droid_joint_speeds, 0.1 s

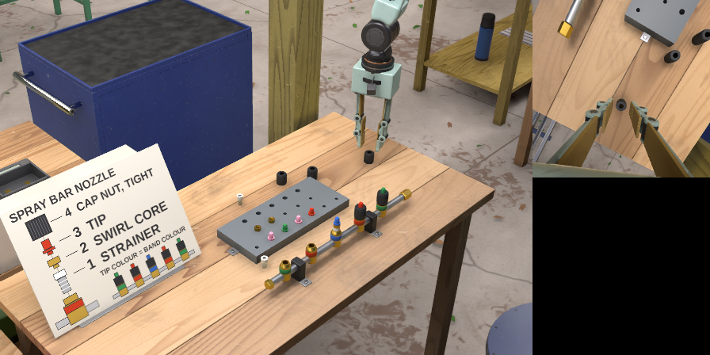R joints 21 47 119 4 14 -92, 654 -229 80, 0 2 -100, 92 -39 0, 42. Torso joints 249. Base. Camera 890 1667 1248, 3 -82 -57, -100 -4 0

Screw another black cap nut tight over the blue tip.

[0.03, 0.04, 0.00, -0.05, -0.04, -0.16, 0.76, 0.000, 0.000, 0.000, 0.00]
